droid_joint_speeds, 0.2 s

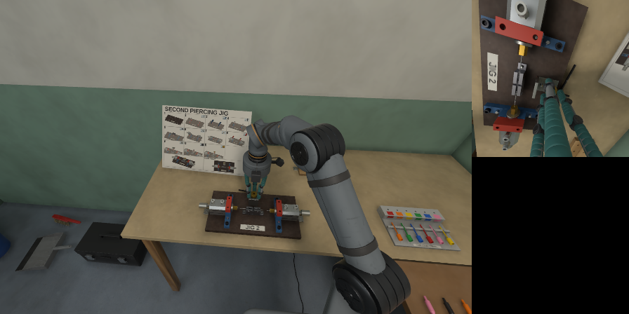R joints 30 -61 42 81 -19 67 -135, 567 151 49, 1 0 -100, 53 85 0, 31. Torso joints 675. Base. Camera 24 177 717, 75 7 -66, 9 -100 0

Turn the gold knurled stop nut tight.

[0.04, -0.06, 0.05, -0.07, -0.01, 0.03, -1.43, 0.76, 0.001, 0.000, 0.000, 0.00]
